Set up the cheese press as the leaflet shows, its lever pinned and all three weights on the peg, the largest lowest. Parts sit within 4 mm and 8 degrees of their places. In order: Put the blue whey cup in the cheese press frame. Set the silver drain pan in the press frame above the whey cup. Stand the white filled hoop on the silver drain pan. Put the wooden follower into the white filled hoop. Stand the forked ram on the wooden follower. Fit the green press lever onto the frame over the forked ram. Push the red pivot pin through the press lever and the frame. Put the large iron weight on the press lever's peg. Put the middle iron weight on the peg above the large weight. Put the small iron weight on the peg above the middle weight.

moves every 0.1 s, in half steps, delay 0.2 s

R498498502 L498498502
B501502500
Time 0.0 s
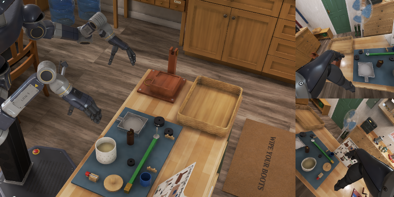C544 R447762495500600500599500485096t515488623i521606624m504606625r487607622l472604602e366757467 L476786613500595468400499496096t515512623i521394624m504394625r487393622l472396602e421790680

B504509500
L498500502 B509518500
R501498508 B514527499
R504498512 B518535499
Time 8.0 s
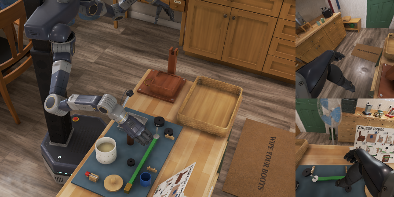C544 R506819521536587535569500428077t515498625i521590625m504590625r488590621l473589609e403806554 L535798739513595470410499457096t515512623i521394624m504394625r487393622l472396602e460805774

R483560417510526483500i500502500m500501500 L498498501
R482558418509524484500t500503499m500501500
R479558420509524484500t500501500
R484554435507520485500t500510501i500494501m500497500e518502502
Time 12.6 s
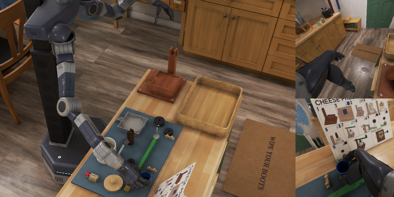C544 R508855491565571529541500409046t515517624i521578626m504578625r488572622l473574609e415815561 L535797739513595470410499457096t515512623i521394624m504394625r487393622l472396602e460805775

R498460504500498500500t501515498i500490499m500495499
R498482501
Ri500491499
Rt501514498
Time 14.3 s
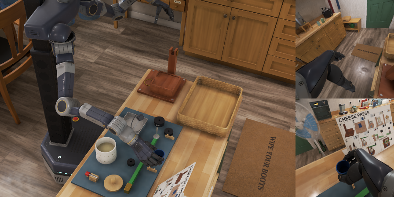C544 R525835510566571526536500407046t515517624i521578626m504578625r488572622l473574609e414814560 L535797739513595470410499457096t515512623i521394624m504394625r487393622l472396602e460805775

R550496599500506500500e530518526
R550498599500506500500e535518527
R544500601500506500500e537518528
R537498603502506499500e535516529
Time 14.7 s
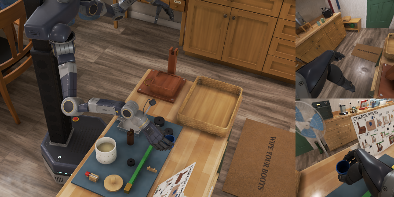C544 R537833530566571522532500405046t515517624i521578626m504578625r488572622l473574609e419817564 L535797739513595470410499457096t515512623i521394624m504394625r487393622l472396602e460805775

R529498604502506499500e533514530
R523500606500506500500e533514533
R519498608500506500500e533512533
R516498608500506500500e536508534 L498500501
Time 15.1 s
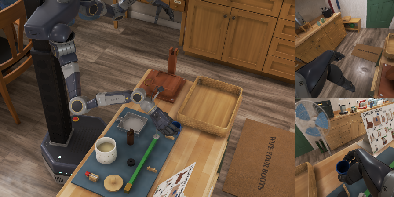C544 R545833553568571519527500404046t515517624i521578626m504578625r488572622l473574609e427821571 L535797739513595470410499457096t515512623i521394624m504394625r487393622l472396602e460805775

R512498609500506500500e536506534
R506500610500506500500e536504534
R498500609500506500500e534504535
R490498609500506500500e532504536
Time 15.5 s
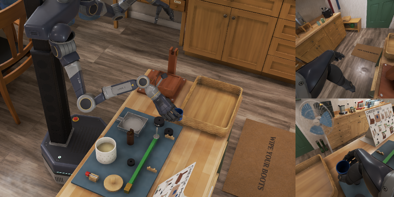C544 R549833577569571516522500403046t515517624i521578626m504578625r488572622l473574609e434824578 L535798739513595470410499457096t515512623i521394624m504394625r487393622l472396602e460805775

R486498610500506500500e533502538
R483500609500506500500e536500541
R478500608501506502500e535498544
R474498606501506502500e535498547
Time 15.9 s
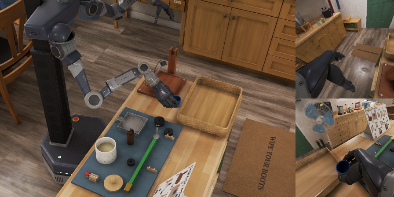C544 R547833601569571512517500402046t515517624i521578626m504578625r488572622l473574609e441825586 L535798740513595470410499457096t515512623i521394624m504394625r487393622l472396602e459805775

R467498603500506500500e530498547
R459500602500506500500e529498548
R455500600500506500500e527496552
R454498598500506500500e526494558
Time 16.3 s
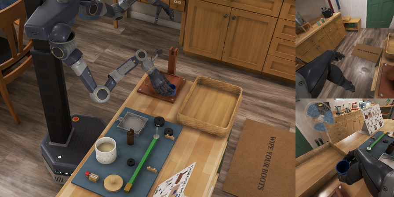C544 R541833625570571509512500401046t515517624i521578626m504578625r488572622l473574609e448825596 L535798740513595470410499457096t515512623i521394624m504394625r487393622l472396602e460805775

R450498596500506500500e523492562
R446500594501506502500e522492563
R441502590501506502500e512496567
R436506586500506500500e487514580
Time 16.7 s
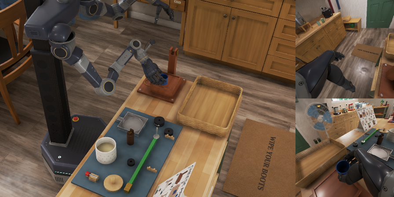C544 R531833646570571505507500400046t515517624i521578626m504578625r488572622l473574609e453824609 L535798740513595470410499457096t515512623i521394624m504394625r487393622l472396602e460805775

R432514581500506500500e448536597
R431526572500506500500e422544598
R444552553500504500500e423538571
R464576532500502500500e435530540
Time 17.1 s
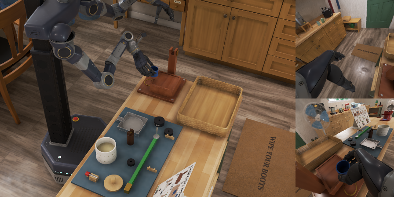C544 R517836665570572501502500400046t515517624i521578626m504578625r488572622l473574609e450827626 L535798740513595470410499457096t515512623i521394624m504394625r487393622l472396602e460805775

R488574511e455518519
R506556498e477508506
R509530496
hold
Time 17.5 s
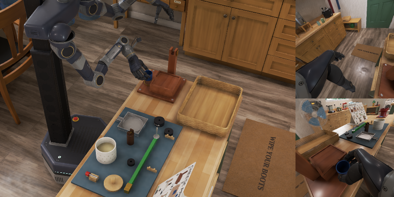C544 R512850671570572500500499400046t515517624i521578626m504578625r488572622l473574609e436834637 L535798740513595470410499457096t515512623i521394624m504394625r487393622l472396602e460805775

hold
hold
hold
hold
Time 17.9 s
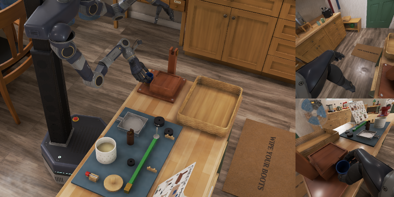C544 R513853671570572500501500400046t515517624i521578626m504578625r488572622l473574609e434834637 L535798740513595470410499457096t515512623i521394624m504394625r487393622l472396602e460805774

hold
R497498499500502500500t501512498i499492498m501495498
R498500497
hold
Rt501516498i499491499m501495499
Rt501517497
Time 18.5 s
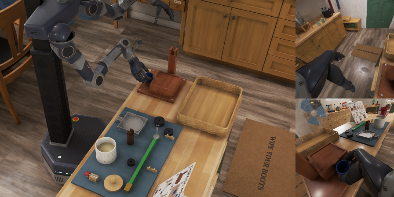C544 R513853671569572500500500400046t515516624i521577625m504577625r488572622l473574609e435834637 L535798740513595470410499457096t515512623i521394624m504394625r487393622l472396602e460805775

hold
Ri500490499m500494499
R498502497498498494500
R497506495496498488500
R495506496495500486500
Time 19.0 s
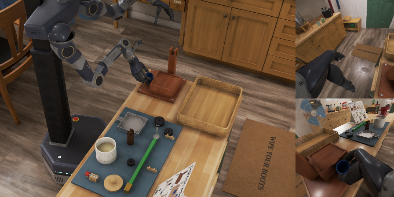C544 R513853671569572500500500400046t515517624i520578625m505578625r488572622l473574609e435834637 L535798740513595470410499457096t515512623i521394624m504394625r487393622l472396602e460805775

R494504499496500488500
R497502499499500491500
R497504499
R496504498
